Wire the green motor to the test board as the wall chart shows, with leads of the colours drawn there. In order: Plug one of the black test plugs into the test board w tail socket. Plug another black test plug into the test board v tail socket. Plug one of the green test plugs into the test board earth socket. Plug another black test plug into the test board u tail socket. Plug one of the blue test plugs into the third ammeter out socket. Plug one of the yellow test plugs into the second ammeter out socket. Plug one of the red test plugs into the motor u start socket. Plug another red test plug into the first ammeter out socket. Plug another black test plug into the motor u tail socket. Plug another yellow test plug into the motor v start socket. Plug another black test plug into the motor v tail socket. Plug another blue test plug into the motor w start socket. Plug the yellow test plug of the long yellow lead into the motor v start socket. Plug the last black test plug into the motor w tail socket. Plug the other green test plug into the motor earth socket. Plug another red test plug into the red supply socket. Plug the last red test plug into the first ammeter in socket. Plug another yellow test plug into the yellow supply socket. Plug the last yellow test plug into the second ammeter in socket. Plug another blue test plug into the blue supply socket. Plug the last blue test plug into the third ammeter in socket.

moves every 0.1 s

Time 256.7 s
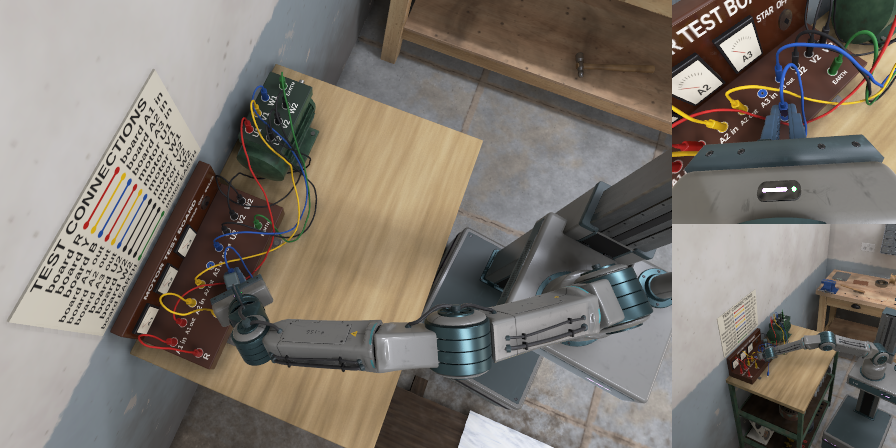C574 R448774300466570563588500547011e551704261

R501506501
R501505500
hold
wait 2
R500502500
R501502499
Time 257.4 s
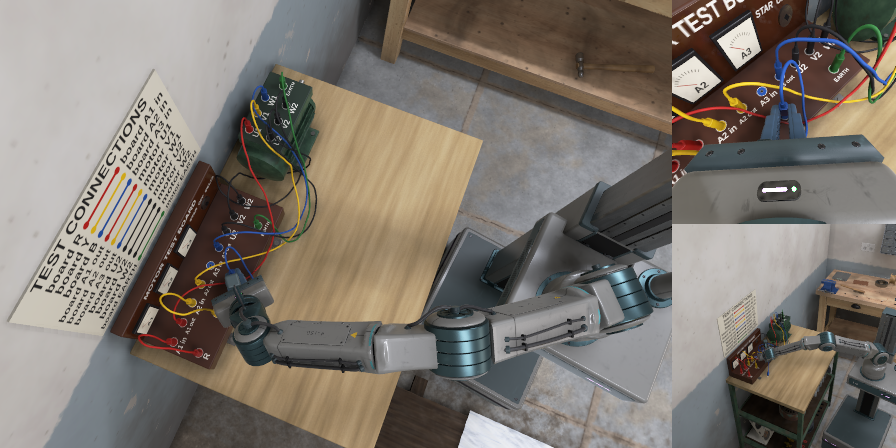C574 R448775299466570563588500547011e550704261

R501504499
R501507500
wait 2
R501503500
hold
R501504500
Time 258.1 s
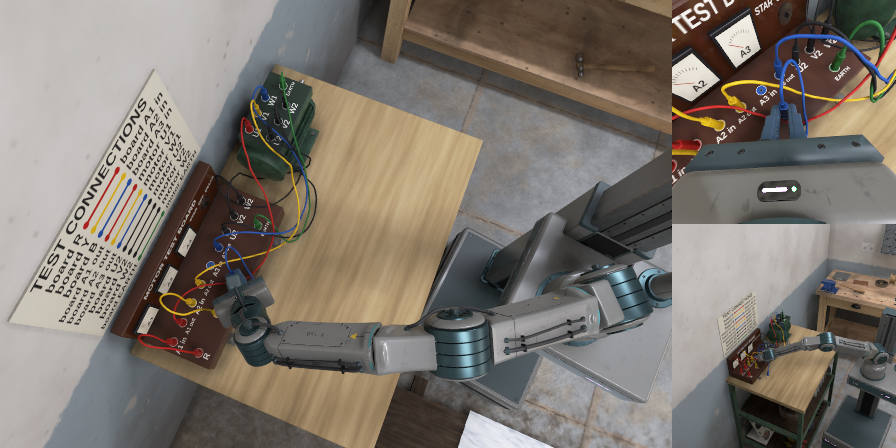C574 R448776299466570563588501547011e550705261

R501508500
R501512500
R501515500
R501517500
R501513500
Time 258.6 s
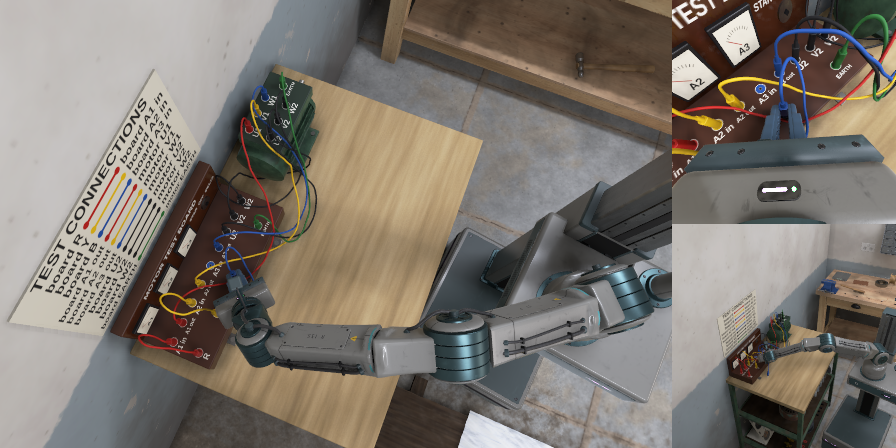C574 R448778299465568564588501547011e550706260

R501512500
R501507500
R501502500
R501501500
hold
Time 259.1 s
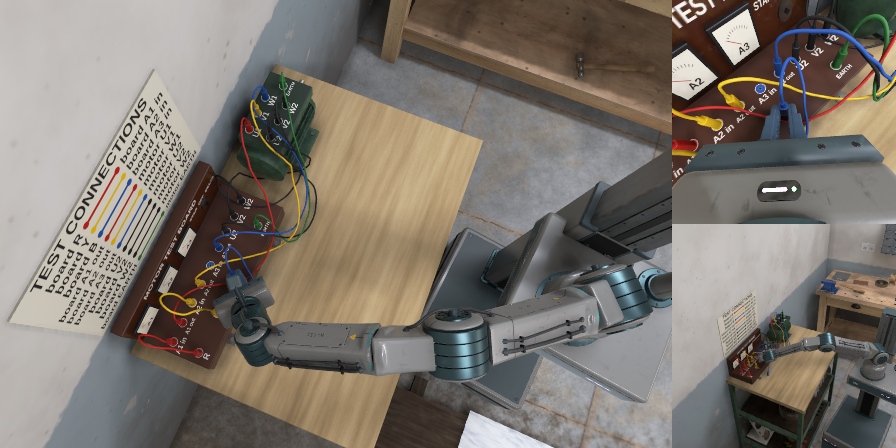C574 R448778299466570563588500547011e550706260

hold
R501501500499500499512
hold
hold
R500500500500500500500
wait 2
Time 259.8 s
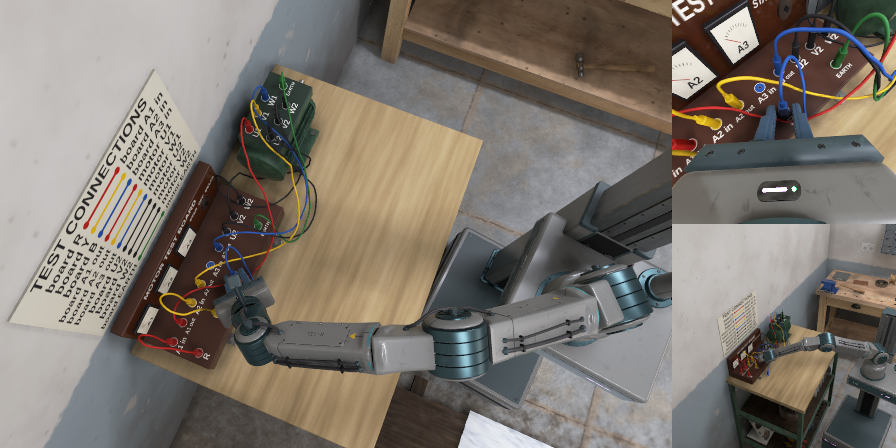C574 R448778299466570563588500548023e550706261

R501496497
R503491494
R506484490
R509480487498501499500
R513481484494503497500
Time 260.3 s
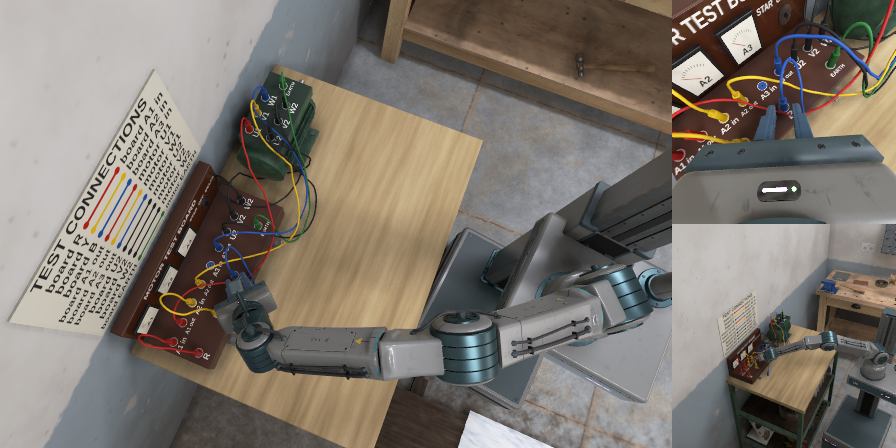C574 R451772295467571562588500547023e553701259

R518486483490506495500
R522494484485509493500
R523500484480512492500
R520502486476513492500
R516504487475513492500
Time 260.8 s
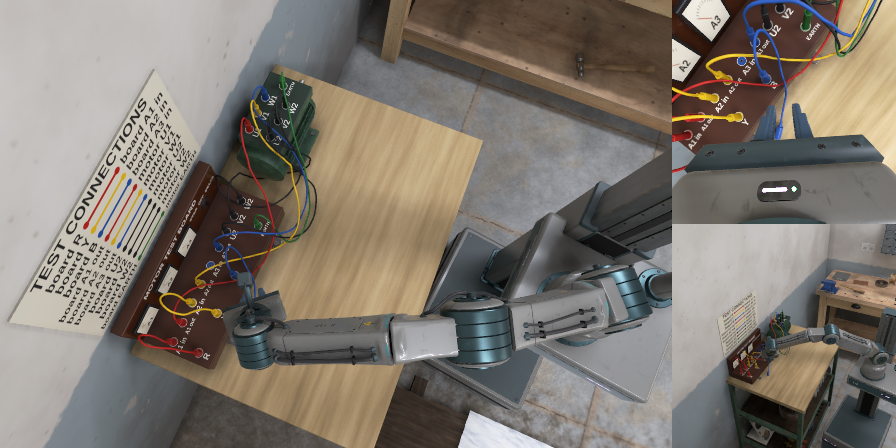C574 R462768286486590541595501532023e555694266

R511504490474513493500
R508505491473514494500
R506505492473514496500
R505505493474514497500
R505504493473514499500
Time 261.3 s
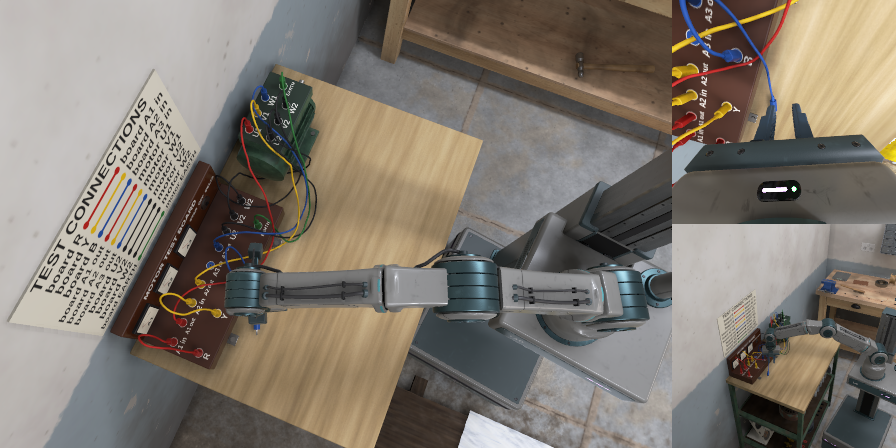C574 R466770281500600496600500507023e552695283

R504504494473514500500
R501504495473513501500
R497504496473513503500e505502539
R492505499474514504500e504505539
R488505502476513505500e502510536
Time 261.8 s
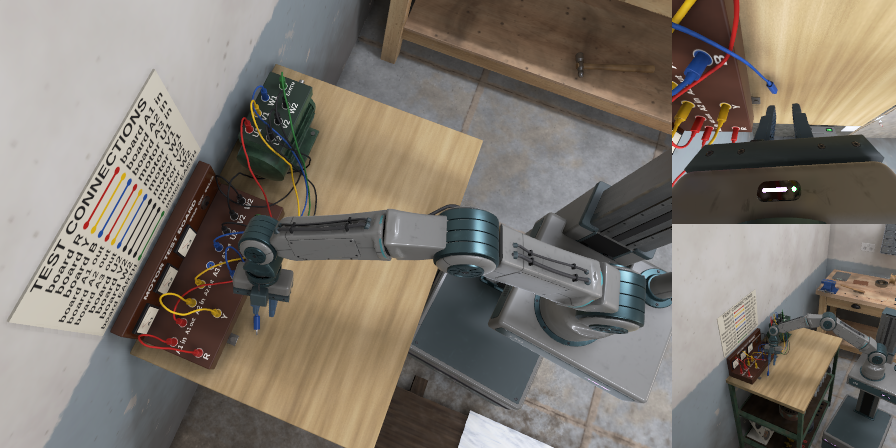C574 R466771279491586450598500483023e554695301

R487511502480511505500
R489516502484509504500
R494517501490505503500
R497515501
R499510500499501501500
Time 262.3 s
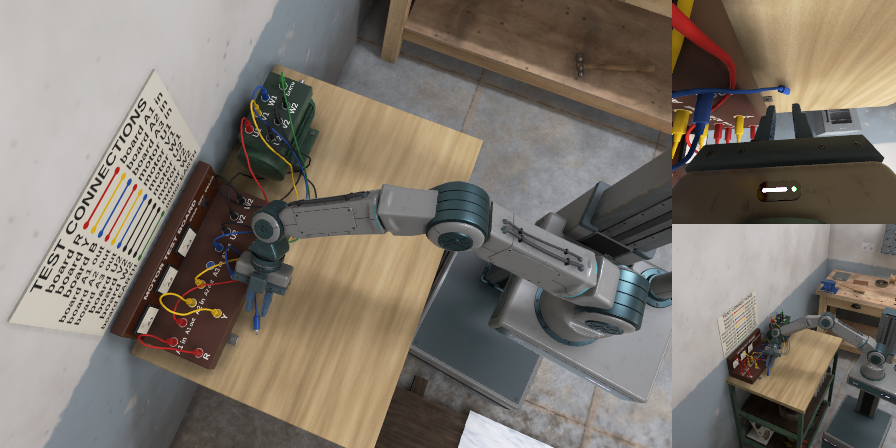C574 R461778279479571433596500470023e553702312

R500505500
hold
hold
hold
R500501497501496499500
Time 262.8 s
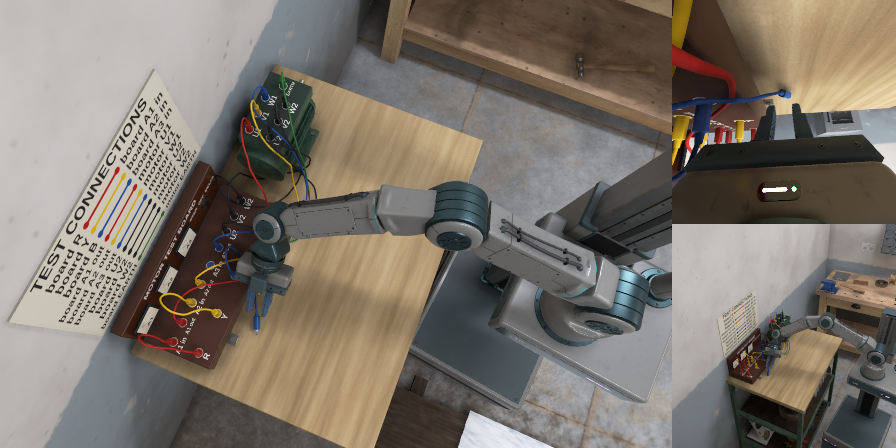C574 R461780279478571433595500470023e553703312

R499502494502492499500
R498504491503488499500
R499505490504484499500
R499507489504484499500
R499509490504486500500
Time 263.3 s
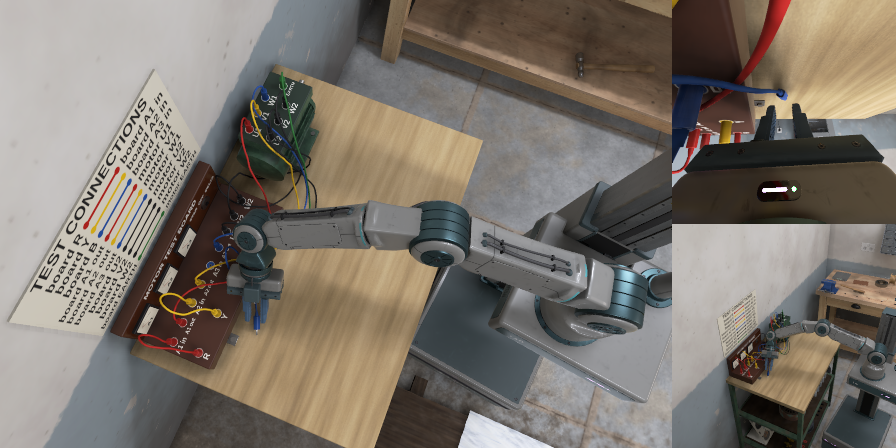C574 R460782275495575434600500492023e547714306

R500512493503491500500
R500515497501496500500
R500513500
R500508500
R500503500500500500500
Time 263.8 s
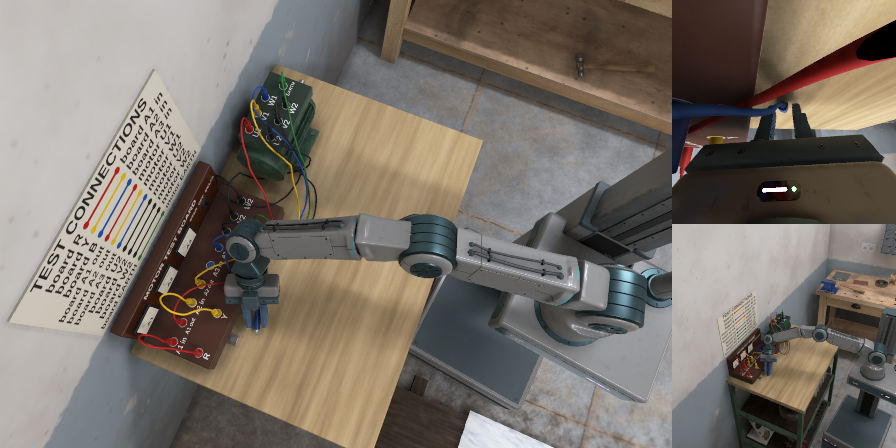C574 R460788274500577436600500501023e544721304

R500501500
hold
R500500500500500500487
hold
hold
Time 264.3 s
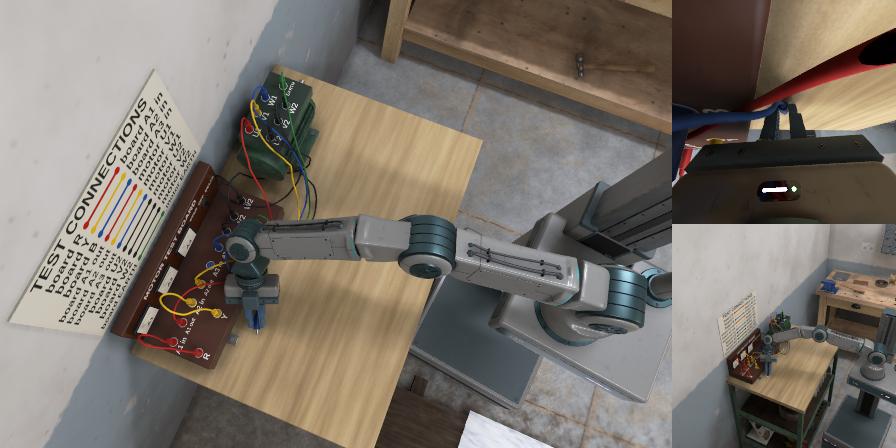C574 R460789274501577436600500501013e544722304

hold
R501499499
R506499498499500500500
R512500496497500500500
R518500494495500500500
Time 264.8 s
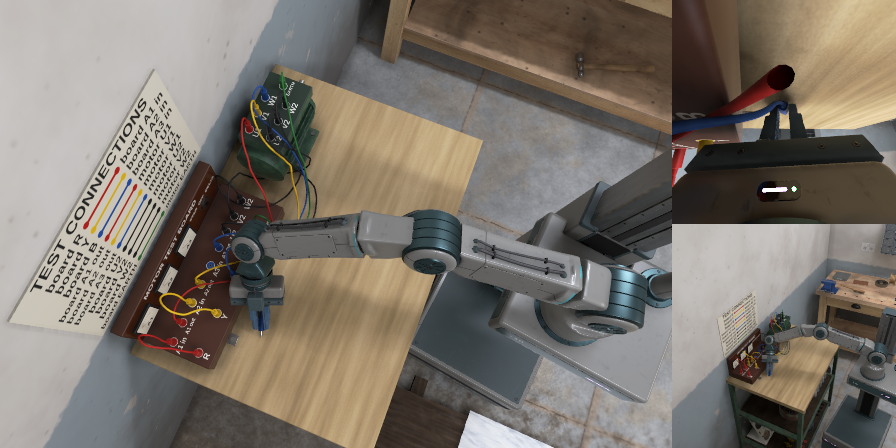C574 R463789272501575434600500501013e545718305

R521500492494500500500
R517504493496500500500
R510507497497500500500
R504509498
R502510499
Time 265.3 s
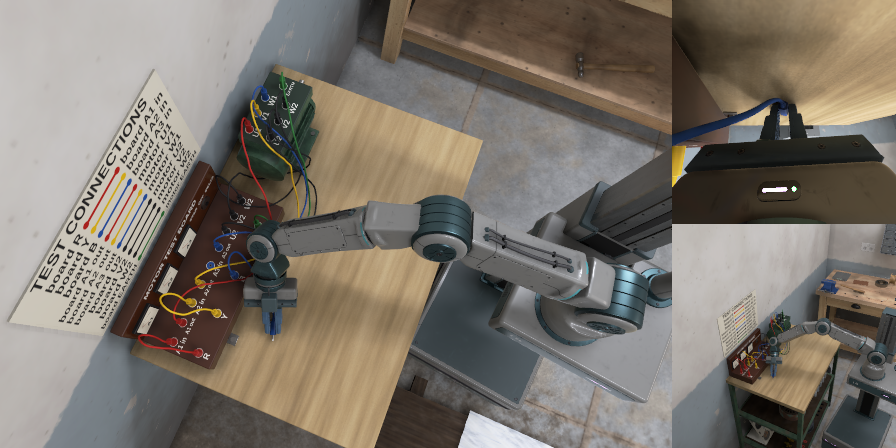C574 R469790270500570429600501501013e548711309

hold
hold
hold
R501504499501500499494
R501497499501500499494
R502483500502498499494
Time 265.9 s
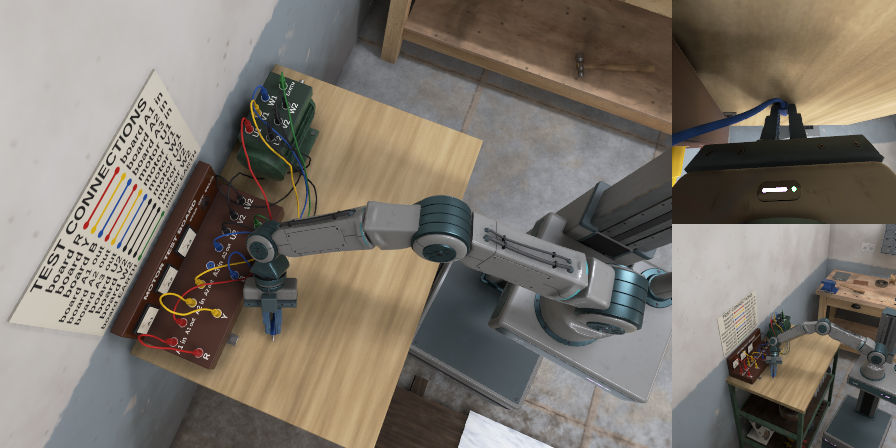C574 R469789270500570429600500501012e548711309

R502468502504496500500
R504462504508492501500
R507462506512487501500
R509465509516482502500
R511468512519479503500
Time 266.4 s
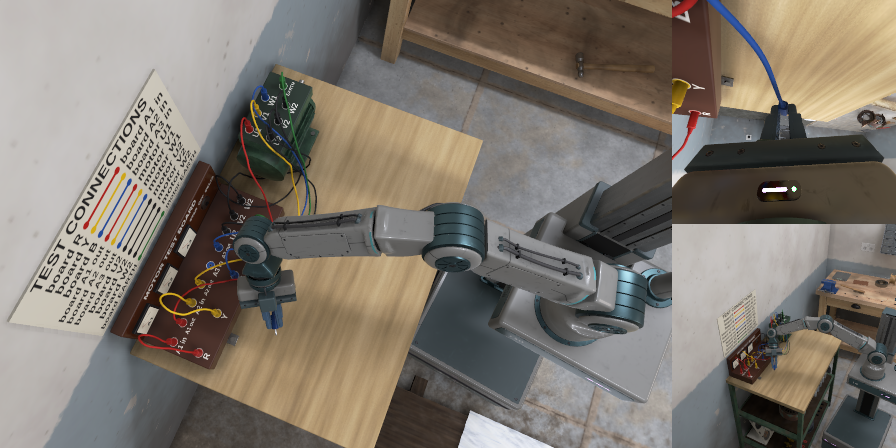C574 R472771273511582444598501520012e551701302

R509473514520478505500
R506477515519478507500
R500483516519477508500
R494487517518477510500
R488490517517478511500
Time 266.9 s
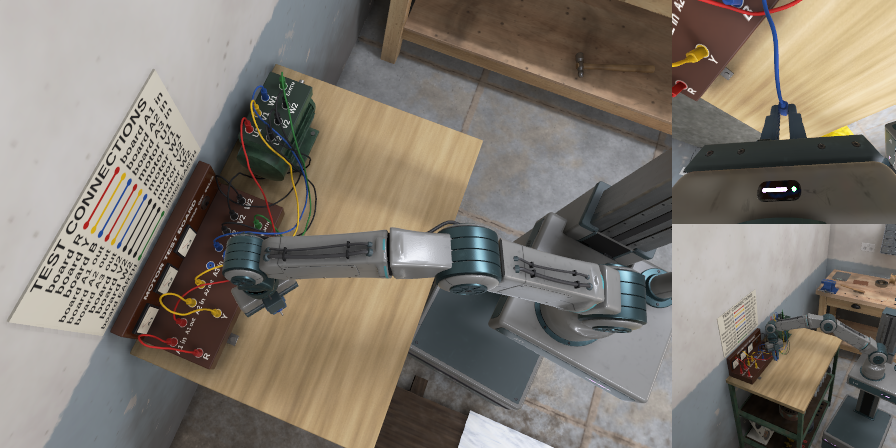C574 R474760281513597481581501558012e554693292

R482491518516478513500e505492492
R476491518515478514500
R471491518514478515500
R467491517512478517500
R463491516510478518500
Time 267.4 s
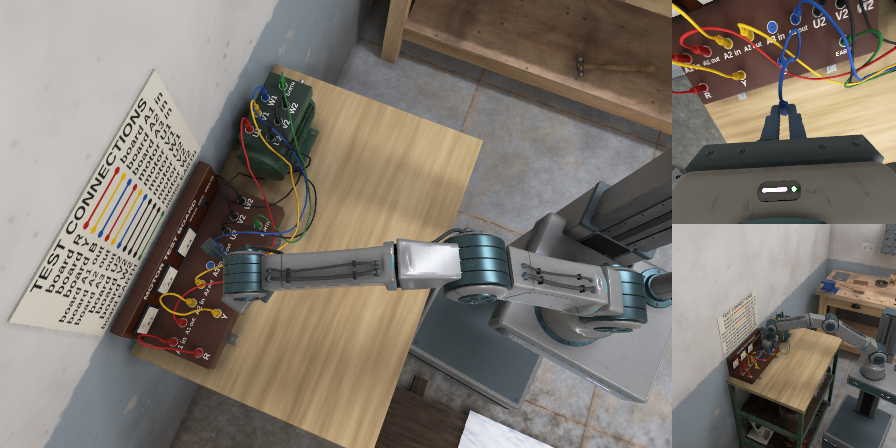C574 R460755290487599508551500586012e555690288

R460493517509478519500
R458497516507478520500
R459502516505478520500
R461506517504478520500
R465512516502479520500
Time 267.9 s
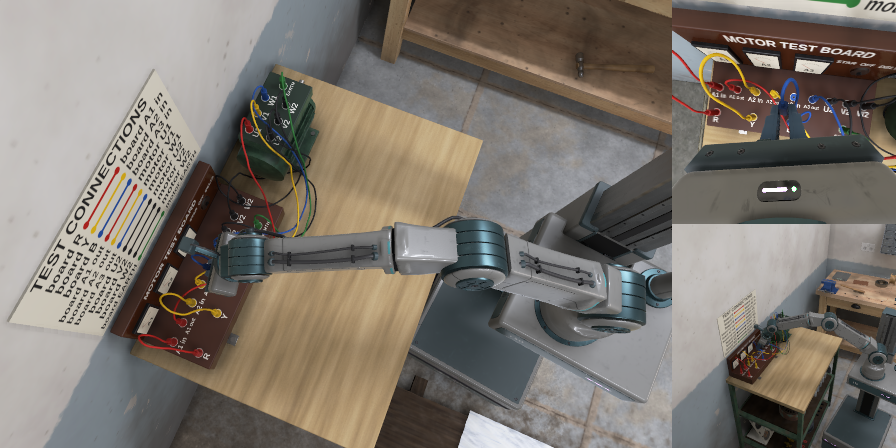C574 R438754299449586506512500599012e555692295

R471516515500480519500
R480522512499484516500
R488525509499488512500
R496526504499493507500
R501525502
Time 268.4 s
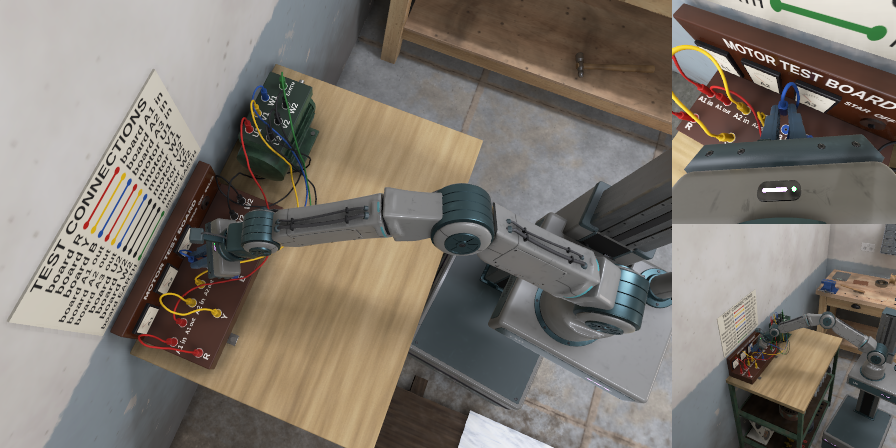C574 R428765305430571490486500599012e554700311

R506519501
R510513502
R512505503
R512502502
R509501500
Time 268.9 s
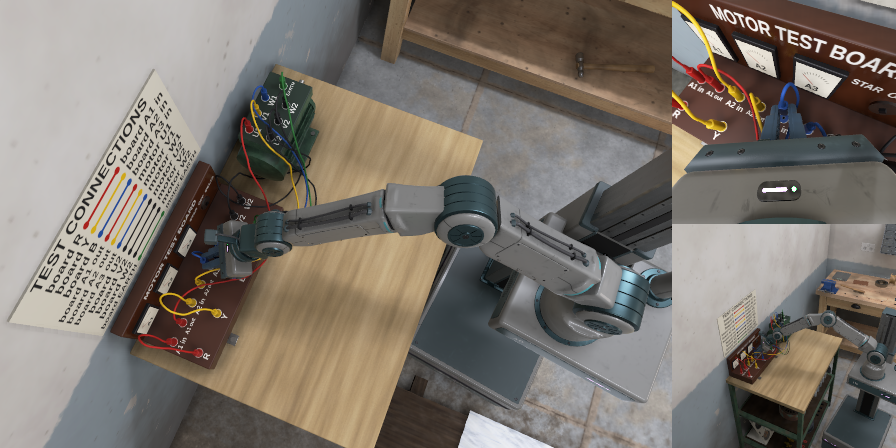C574 R433771305430570490485500599012e556698313

R505500500
hold
hold
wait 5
R499501499
R499502499
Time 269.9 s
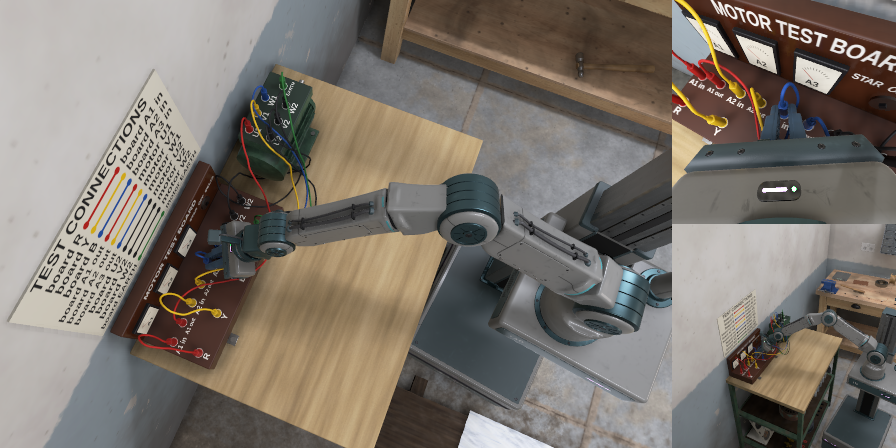C574 R434772305430570490485500599012e556697313

R499505499
R500507499
R500508499
R500506499
R501505499500500500500
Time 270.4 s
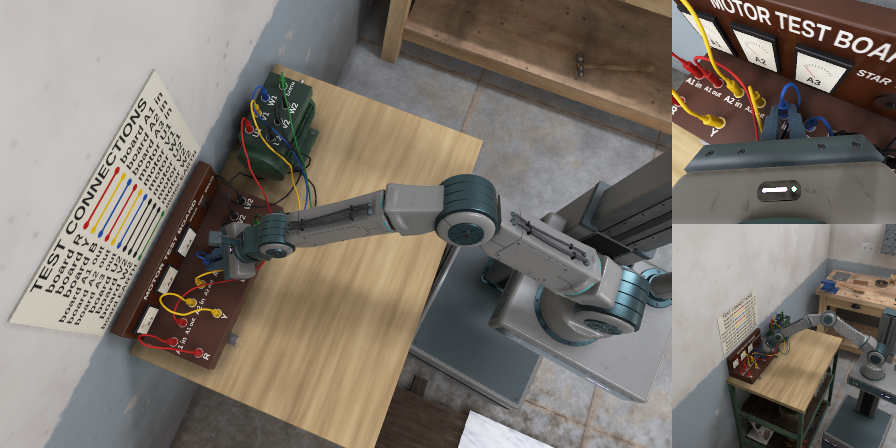C574 R434774305429570489485500599012e555698314

hold
hold
hold
hold
R501508500
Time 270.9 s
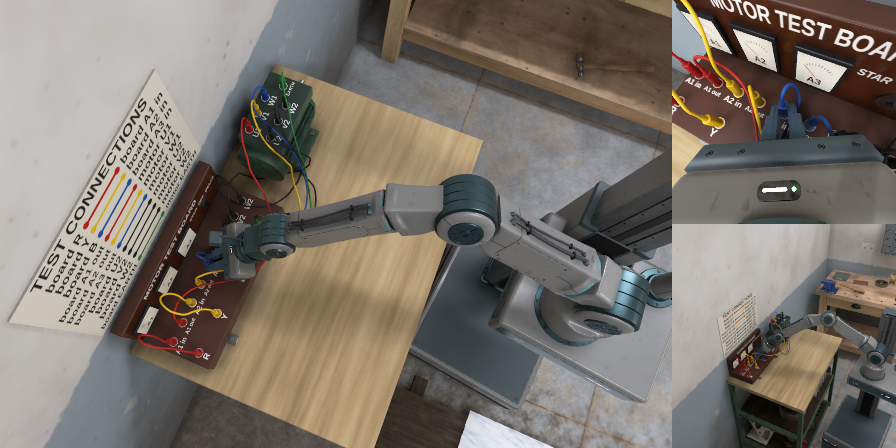C574 R434774305429570489485500599012e555698314

R501513500
R501517500
R501517499
R501517499
R501515499
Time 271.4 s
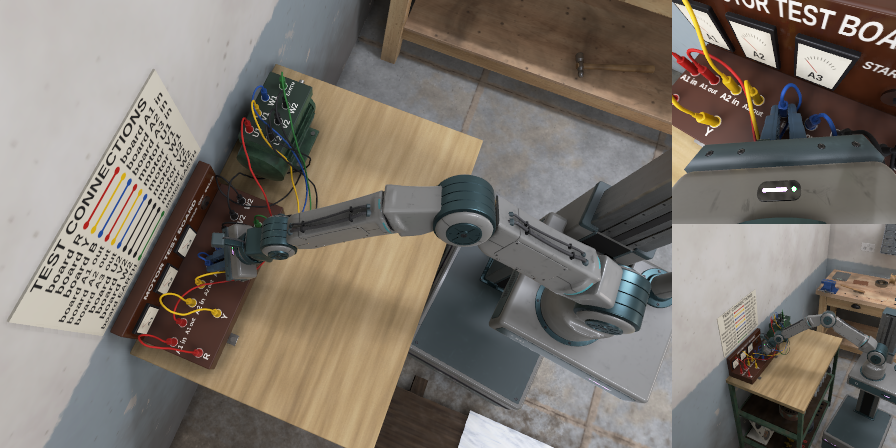C574 R434777305428569490486500599012e555700314

R501507499
R501502499
R501501499
hold
hold
R501501499500500500512
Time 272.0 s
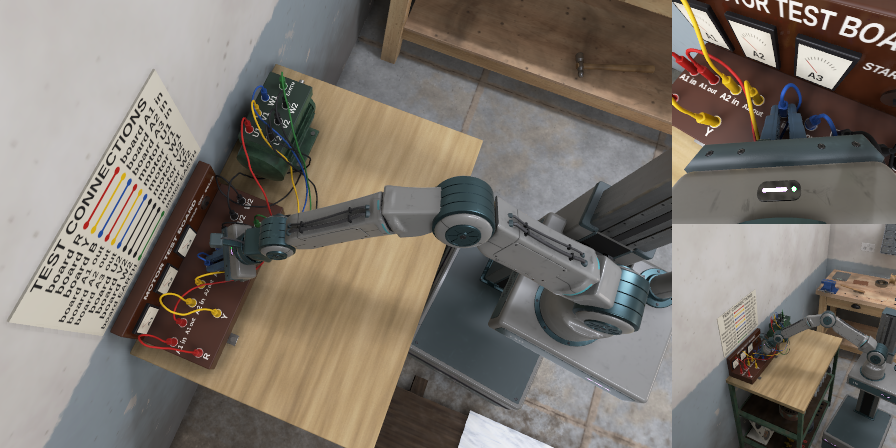C574 R434777305429570490486500599012e555699313

hold
hold
hold
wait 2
R504498500
R507492501
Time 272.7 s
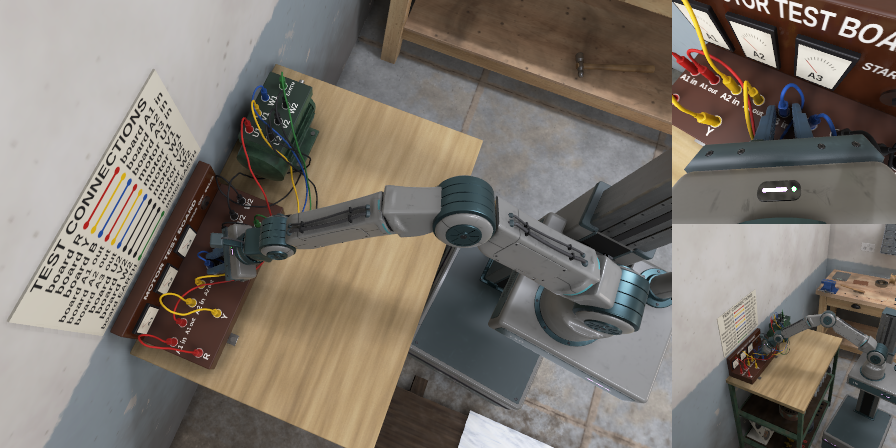C574 R434776305429570490486500599023e555699313

R512483501
R517474501
R521467501
R523462501499500500500
R524460503
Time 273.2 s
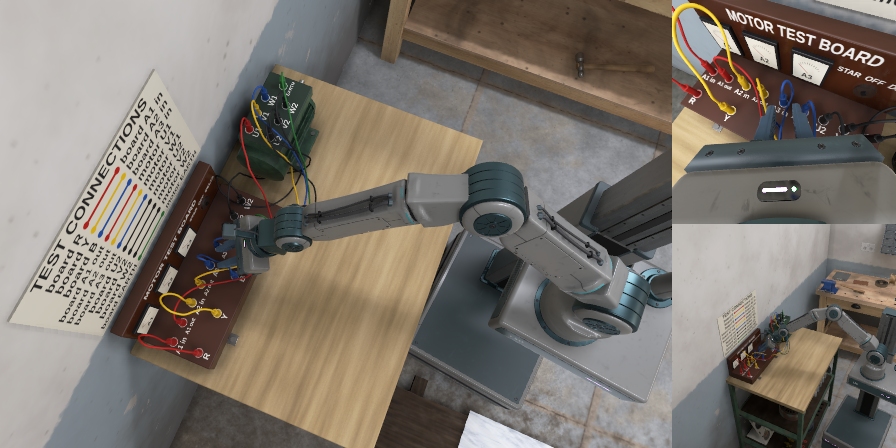C574 R443763306429570490486500599024e564686315

R525461503500501499527
R528466498500504499500
R532472493500507500500
R537480488500511500500
R540486485500514500500
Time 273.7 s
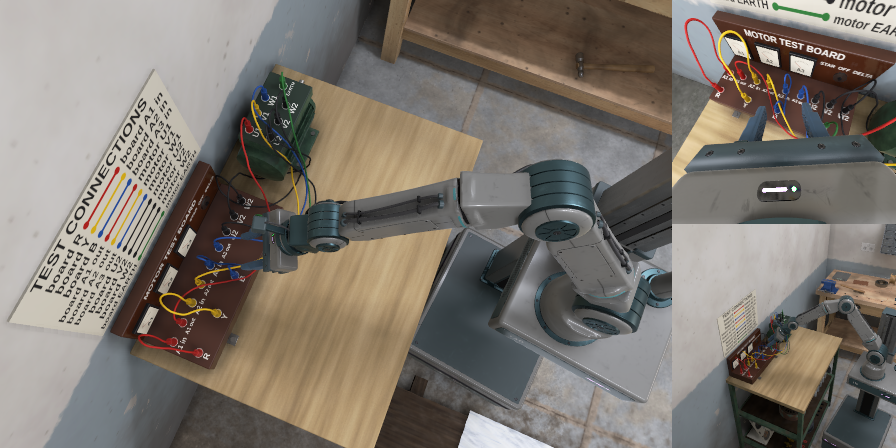C574 R460747304429570497496500600051e580667305

R540489483500514500500e529472449
R539490485500514500500e529477451
R536491487500514500500e527483453
R533491485500513500500e526487458
R528493487501510500500e522491467
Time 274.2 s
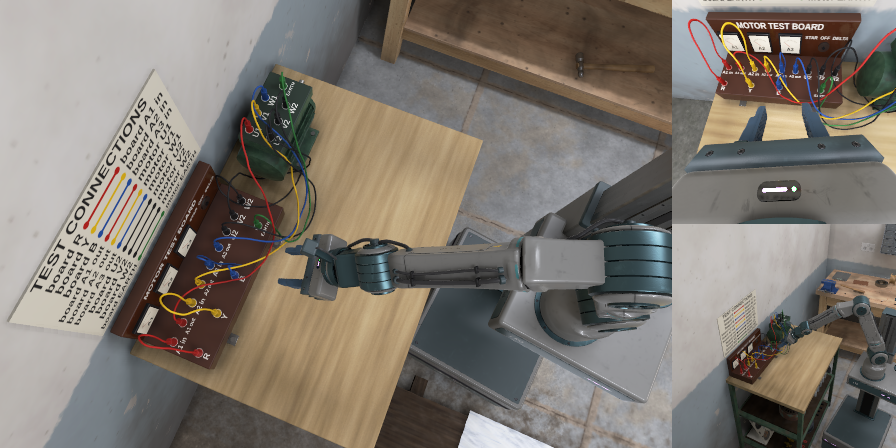C574 R481742296430570515521501598051e596655280

R520494492501507500500e516494477
R511496496500505499500
R504499498
hold
hold
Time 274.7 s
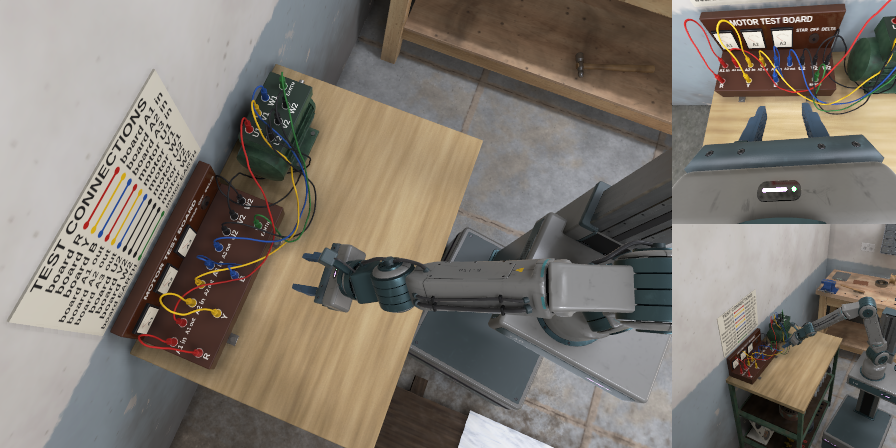C574 R487740294432570520529500596051e601654274

hold
hold
hold
hold
hold
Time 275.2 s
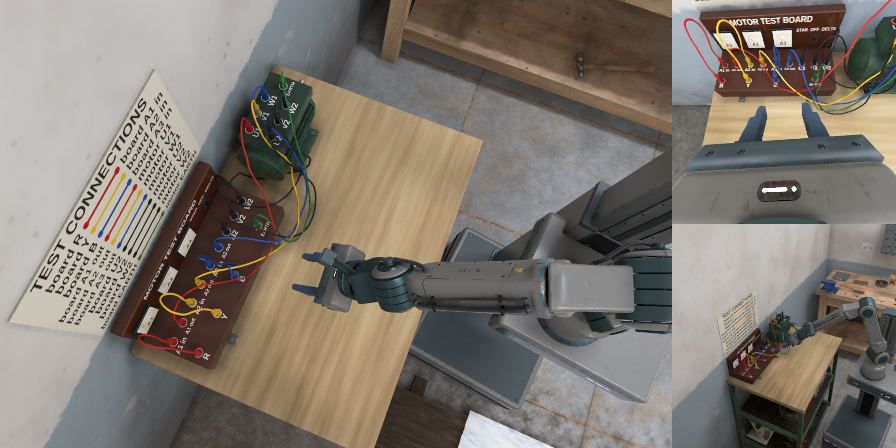C574 R487740294432570520529500596051e601654274

hold
hold
hold
hold
hold
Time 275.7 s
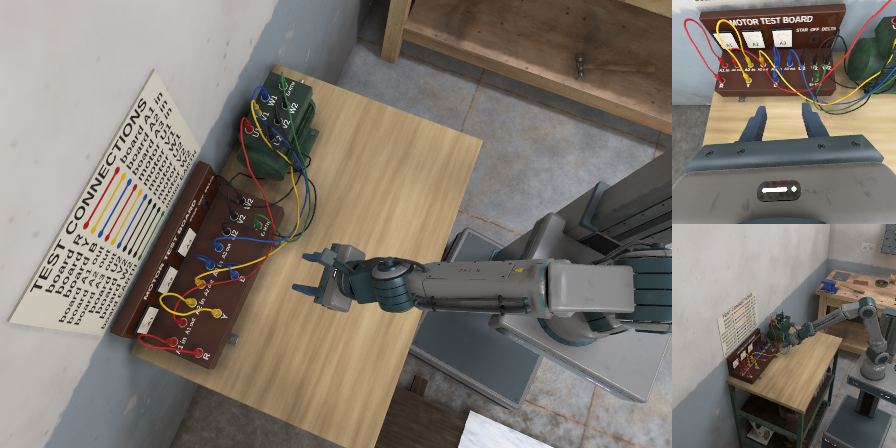C574 R487740294432570520529500596051e601654274

done
